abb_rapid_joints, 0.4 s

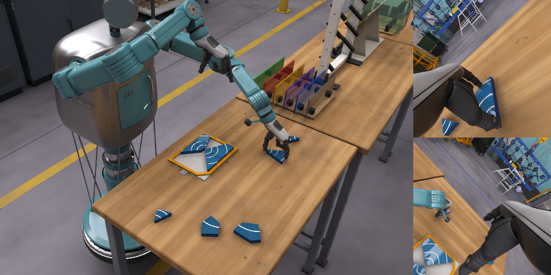R joints 127 10 -82 88 -97 97 -102, 485 16 372, 0 0 -100, 100 0 0, 72, tips 15 -12 123, 15 106 124, 6 44 75. L joints 83 20 -88 55 54 -51 46, 694 160 21, 0 0 -100, -100 2 0, 50, tips 15 -2 125, 15 -90 126, 6 -44 68. Torso joints 301. Base. Camera 1034 -1046 1028, -38 69 -61, 87 50 3
T_ROB_R: MoveAbsJ [127.2,9.7,-82.0,88.1,-97.4,96.5,-102.4], vmax, fine, tool0;
T_ROB_R: g_MoveTo 72.0;
T_ROB_R: Set_thumb [15.1,-12.3,123.0];
T_ROB_R: Set_index [15.5,105.5,123.8];
T_ROB_R: Set_middle [6.1,43.9,74.6];
T_ROB_L: MoveAbsJ [83.1,19.6,-87.5,55.0,54.4,-51.4,45.7], vmax, fine, tool0;
T_ROB_L: g_MoveTo 50.4;
T_ROB_L: Set_thumb [15.0,-1.7,124.8];
T_ROB_L: Set_index [15.5,-90.5,125.8];
T_ROB_L: Set_middle [6.3,-43.8,68.5];
Set_torso [300.9];
Set_base [0.0,0.0,0.0];

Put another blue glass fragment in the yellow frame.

T_ROB_R: MoveAbsJ [127.2,9.7,-82.0,88.2,-97.4,96.5,-102.4], vmax, fine, tool0;
T_ROB_R: g_MoveTo 71.8;
T_ROB_R: Set_thumb [15.0,-12.0,123.1];
T_ROB_R: Set_index [15.7,105.6,124.2];
T_ROB_R: Set_middle [6.2,44.0,73.8];
T_ROB_L: MoveAbsJ [84.6,21.0,-87.3,59.2,52.9,-54.8,49.1], vmax, fine, tool0;
T_ROB_L: g_MoveTo 35.7;
T_ROB_L: Set_thumb [15.3,-13.2,125.1];
T_ROB_L: Set_index [16.0,-79.5,126.1];
T_ROB_L: Set_middle [6.3,-43.8,64.0];
Set_base [0.1,0.0,0.0];
